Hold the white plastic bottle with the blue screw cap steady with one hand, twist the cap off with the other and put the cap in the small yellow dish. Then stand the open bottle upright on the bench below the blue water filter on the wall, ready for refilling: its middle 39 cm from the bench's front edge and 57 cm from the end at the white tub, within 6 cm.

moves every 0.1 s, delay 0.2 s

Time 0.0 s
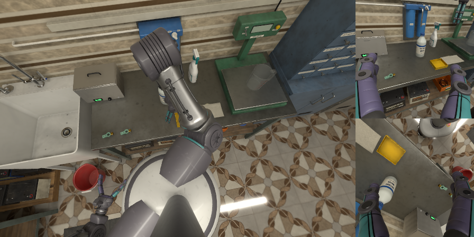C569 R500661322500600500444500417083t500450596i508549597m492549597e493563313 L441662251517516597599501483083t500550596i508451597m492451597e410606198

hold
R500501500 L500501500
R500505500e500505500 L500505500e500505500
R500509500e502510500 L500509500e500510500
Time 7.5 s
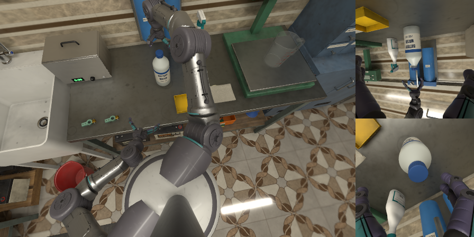C569 R483627386496600509408493539083t500440590i508536596m492536596e511577333 L469657311511542590401493515083t500562588i508438589m492438589e426636232

Rt500509505 L501499502
Rt500511505
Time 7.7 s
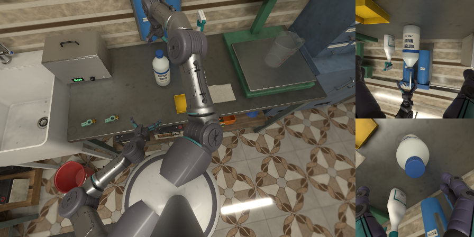C569 R482626387497599510409493541083t500442591i508536596m492536596e510578333 L470657313511543590401500512083t500562588i508438589m492438589e428637233

R500500500t500511503
Rt500512501
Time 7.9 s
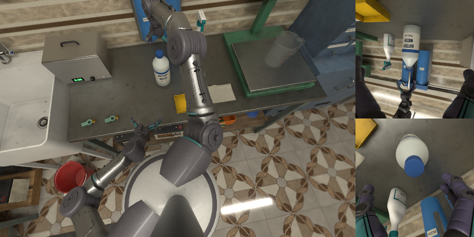C569 R482626387497599510409493541076t500448595i508536596m492536596e510578334 L470657313511542590401500512083t500562588i508438589m492438589e428638233

Rt500507500
Rt500506500
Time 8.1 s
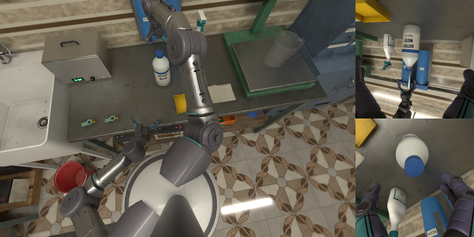C569 R482626387497599510409493541069t500456596i508536596m492536596e509579334 L470657313511542590401500512083t500562588i508438589m492438589e428638233

R500506500t500505500i500496500m500496500
R499515501t500505500i500494500m500494500
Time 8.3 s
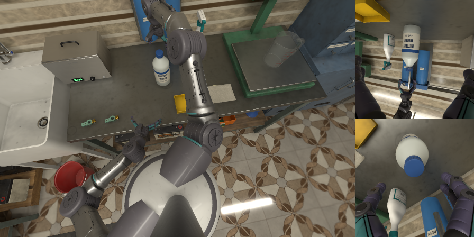C569 R482626387497599510409493541065t500460596i508536596m492536596e509579334 L470657313511542590401500512083t500562588i508438589m492438589e428638233

R499524501t500504500i500494500m500494500
R499529502t500504500i500494500m500494500
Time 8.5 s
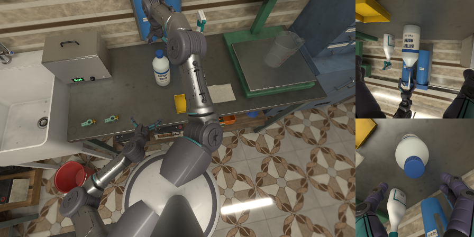C569 R482630387497599510409493541057t500464596i508532596m492532596e509580334 L470657313511542590401500512083t500562588i508438589m492438589e428637233

R499526502i500494500m500494500
R500519501t500503500i500495500m500495500
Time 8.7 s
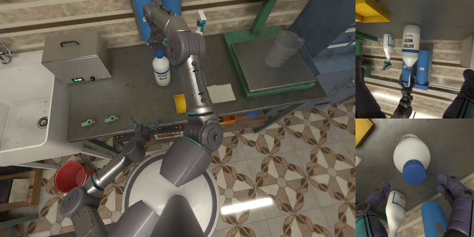C569 R482635388497599510409493541053t500465596i508530596m492530596e509582335 L470657313511542590401500512083t500562588i508438589m492438589e428637233

R500510500t500504500i500495500m500495500
Rt500504500i500495500m500495500
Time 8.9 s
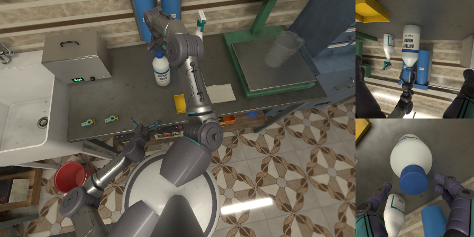C569 R482640388497599510409493541048t500467596i508526596m492526596e508584336 L470657313511542590401500512083t500562588i508438589m492438589e428637233

R500500500t500505500i500495500m500495500
Rt500504500i500495500m500495500
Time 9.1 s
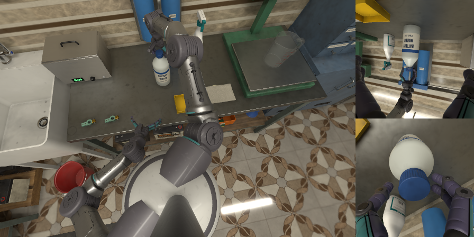C569 R482641388497599510409493541043t500469596i508524596m492524596e508584336 L470657313511542590401500512083t500562588i508438589m492438589e428637233

Rt500505500i500495500m500495500
Rt500505500i500495500m500495500
